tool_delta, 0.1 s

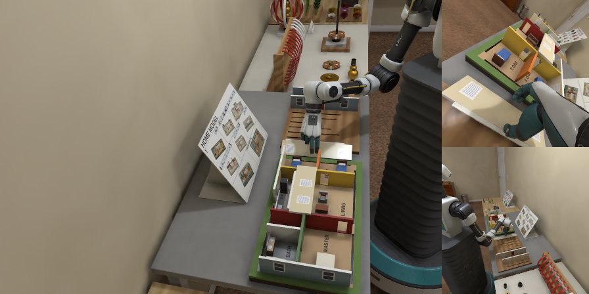R 264 1024 1240, 4 99 14, -26 15 -95, 54, tips 15 13 125, 24 82 125, 6 83 125, -10 40 66, -22 39 59. Base. Camera 1078, -7 62 78, 99 12 0

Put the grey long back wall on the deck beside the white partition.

R501502499501500500502t500498500i500500500m500501500r500500500l500500500 B500500500
